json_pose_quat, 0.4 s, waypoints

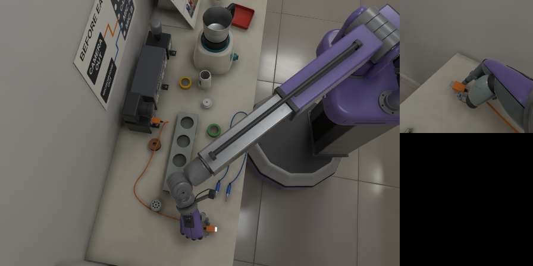R 565 559 36, -40 3 -92, 8 100 0, 2, tips 18 30 122, 19 60 122, 7 33 70, -8 29 64, -17 32 56. Base. Camera 604 600 1169, -2 -32 -95, -100 1 2
{"arm": {"position": [0.565, 0.559, 0.036], "rotation": [0.203, -0.041, -0.978, -0.007], "gripper": 0.002, "thumb": [0.018, 0.030, 0.122], "index": [0.019, 0.060, 0.122], "middle": [0.007, 0.033, 0.070], "ring": [-0.008, 0.029, 0.064], "little": [-0.017, 0.032, 0.056]}, "base": [0.000, 0.000, 0.000]}

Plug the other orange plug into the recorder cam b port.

{"arm": {"position": [0.597, 0.546, 0.086], "rotation": [0.245, -0.161, -0.955, -0.053], "gripper": 0.000, "thumb": [0.019, 0.041, 0.119], "index": [0.018, 0.050, 0.120], "ring": [-0.008, 0.029, 0.062], "little": [-0.017, 0.032, 0.057]}}
